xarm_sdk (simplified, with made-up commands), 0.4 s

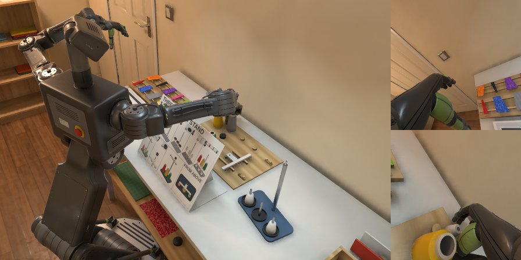R 653 -260 34, 0 0 -100, 99 16 0, 42, tips 15 18 125, 23 75 126, 6 75 125, -10 40 66, -22 39 60. L 543 371 330, 26 0 -96, -96 1 -26, 96, tips 15 12 123, 21 -106 124, 4 -106 125, -13 -107 122, -28 -104 102. Base. Camera -579 -866 1008, 66 44 -61, 57 -82 2
right.set_servo_cartesian([652.9, -259.6, 34.1, -179.8, -0.1, 99.5])
right.set_gripper_position(372)
right.move_thumb(14.8, 18.3, 124.5)
right.move_index(23.4, 75.2, 125.6)
right.move_middle(6.0, 75.3, 125.0)
right.move_ring(-9.7, 40.1, 65.9)
right.move_little(-21.5, 38.8, 59.8)
left.set_servo_cartesian([543.4, 371.1, 329.6, -164.7, -0.1, -90.3])
left.set_gripper_position(850)
left.move_thumb(15.1, 12.0, 123.1)
left.move_index(21.1, -105.7, 124.2)
left.move_middle(4.0, -106.2, 125.3)
left.move_ring(-12.5, -106.9, 121.5)
left.move_little(-28.1, -104.4, 102.2)
base.move(0.0, 0.0, 0.0)

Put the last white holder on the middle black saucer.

right.set_servo_cartesian([653.0, -259.7, 34.4, -179.8, -0.1, 99.5])
right.set_gripper_position(244)
right.move_thumb(14.9, 26.5, 124.5)
right.move_index(23.4, 66.2, 125.7)
right.move_middle(6.0, 69.4, 125.0)
right.move_ring(-9.8, 40.4, 65.4)
right.move_little(-21.7, 38.9, 59.4)
left.set_servo_cartesian([543.3, 371.1, 329.6, -164.7, 0.0, -90.3])
base.move(-0.2, -0.1, 0.0)
